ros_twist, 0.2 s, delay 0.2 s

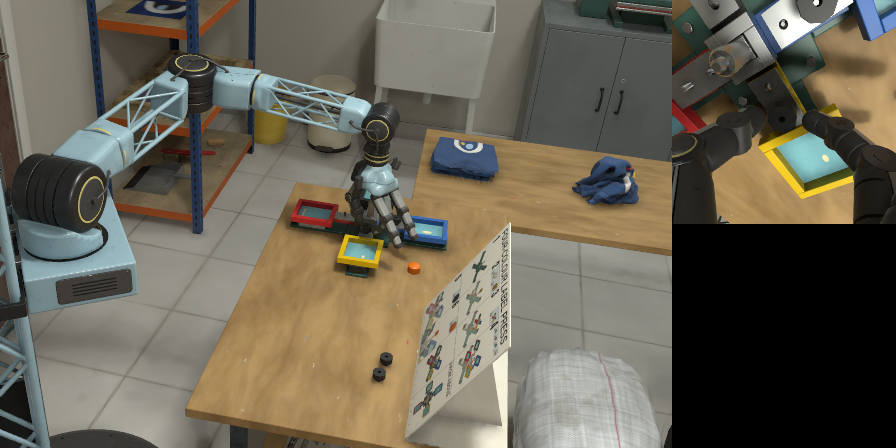R 798 122 76, -1 3 -100, 39 -92 -3, 33, tips 0 -29 176, 30 124 157, 0 27 178, -30 124 157. Base. Camera -27 -1409 1117, 37 77 -52, 92 -39 7

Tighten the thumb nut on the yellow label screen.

twist: {linear: {x: 0.001, y: -0.002, z: 0.001}, angular: {x: 0.00, y: 0.00, z: 0.07}}
gripper: {position: 0.033}
thumb: {thumb_x: 0.000, thumb_y: 0.000, thumb_z: 0.000}
index: {index_x: 0.000, index_y: 0.000, index_z: 0.000}
middle: {middle_x: 0.000, middle_y: 0.000, middle_z: 0.000}
ring: {ring_x: 0.000, ring_y: 0.000, ring_z: 0.000}
cmd_vel: {linear: {x: 0.000, y: 0.000}, angular: {z: 0.00}}
